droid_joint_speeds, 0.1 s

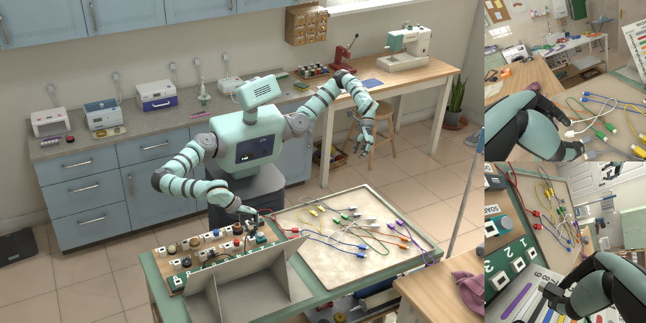R joints 82 73 -50 89 132 -74 -46, 605 -233 174, 46 0 -89, 1 100 1, 4, tips 14 27 104, 14 49 106, 5 38 52. L joints 59 130 -41 120 155 -49 31, 427 332 247, 0 -50 -87, -100 0 0, 15, tips 12 -20 104, 13 -59 105, 6 -36 62. Torso joints 184. Base. Camera 1781 -756 1320, -77 32 -55, 40 92 -2

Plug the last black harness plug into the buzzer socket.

[-0.04, 0.05, 0.03, 0.03, 0.04, 0.01, -0.04, 1.00, 0.000, 0.000, 0.000, 0.000, 0.000, 0.000, 0.000, 0.000, 0.000, -0.01, 0.03, 0.07, 0.06, -0.02, 0.01, 0.07, 0.81, 0.000, 0.000, 0.000, 0.000, 0.000, 0.000, 0.000, 0.000, 0.000, 0.000, -0.013, -0.041, 0.01]
